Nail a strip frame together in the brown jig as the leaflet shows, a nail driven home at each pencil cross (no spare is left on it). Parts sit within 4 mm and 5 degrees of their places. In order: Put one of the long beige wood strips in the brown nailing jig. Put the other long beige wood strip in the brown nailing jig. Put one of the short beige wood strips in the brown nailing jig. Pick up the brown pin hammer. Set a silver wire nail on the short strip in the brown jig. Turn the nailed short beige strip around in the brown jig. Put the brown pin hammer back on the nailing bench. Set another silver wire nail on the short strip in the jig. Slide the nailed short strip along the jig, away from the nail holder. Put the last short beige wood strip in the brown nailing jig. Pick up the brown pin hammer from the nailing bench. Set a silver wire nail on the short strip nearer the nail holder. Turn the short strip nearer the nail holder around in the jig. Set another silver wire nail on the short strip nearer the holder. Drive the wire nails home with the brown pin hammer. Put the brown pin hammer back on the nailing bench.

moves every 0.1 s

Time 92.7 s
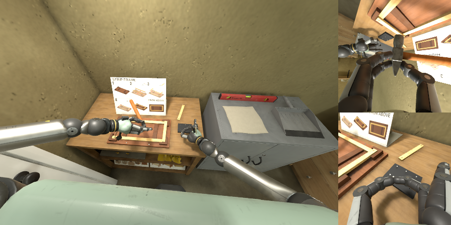C552 R531671348457545578585491551000t500491629i523595635m500505630r477597634e615618240 L466635336569558544442508581013t500519643i523488645m500488645r477429646e364556263 E505552

R453493476501508502500
R453496476501508502500i500503498r500503498
R454498477502508502500
R455502477502508502500m500494496
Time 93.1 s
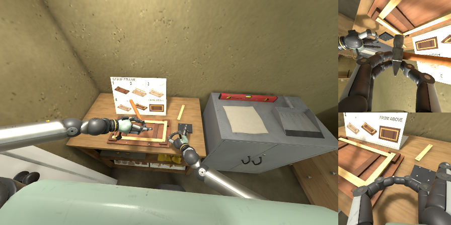C552 R511669338466543584591493541000t500491629i523597634m500505630r477599633e598629233 L466635337569558544442508581013t500519643i523488645m500488645r477429646e364556263 E505552

R458505478501508502500i500503498r500503498e449517488
R469508483501507501500i500503498e459511492
R479508488501505501500i500503498
R491505494i500503498r500503498
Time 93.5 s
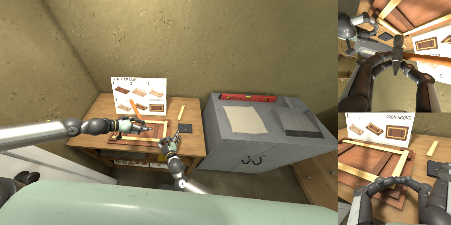C552 R497673331473541587595495532000t500491629i523600632m500505630r477600631e581634229 L466635337569557544442508581013t500519643i523488645m500488645r477429646e365556264 E505552

Rr500503497
R501499499i500503498
Ri500503497r500503498
Rr500503498
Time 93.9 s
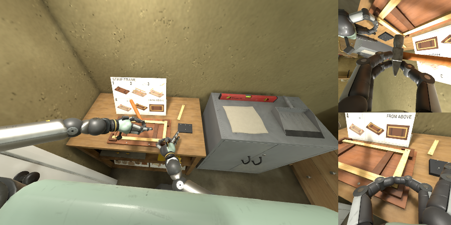C552 R496673331474541587595495531000t500492629i523603629m500505630r477601631e579634228 L466635337569558544442508581013t500519643i523488645m500488645r477429646e364556264 E505552

Ri500503497
R501501499i500503497r500501499
R501505500501501500500i500503498r500502497
R501507500i500503497r500503497
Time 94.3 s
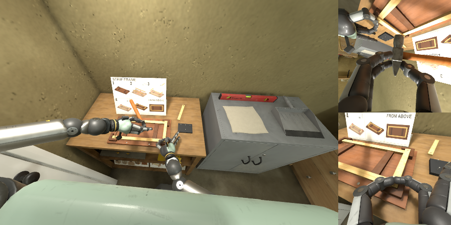C552 R496674331474540588595495531000t500492629i523603628m500505630r477603629e579634228 L466635337569558544442508581013t500519643i523488645m500488645r477429646e364556264 E505552

R501506499r500503497
R501503499i500499500
Ri500499501m500493496
R502499498501500500500
